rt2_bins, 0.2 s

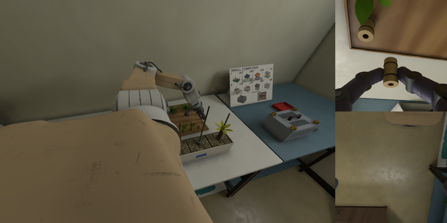R 366 -182 307, 0 0 -100, 0 100 0, 126, tips 0 -74 146, 0 74 147. L 386 601 75, 48 14 -87, -29 96 0, 11, tips 0 14 146, 0 -14 146. Base. Head 77 40. Camera 39 85 616, 17 74 -65, 97 -23 0

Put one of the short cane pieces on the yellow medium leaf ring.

0 128 128 128 128 128 128 0 128 128 128 128 128 128 128 128 128 128 128 128 255 128 128 128 128 128 128 128 128 128 128 128
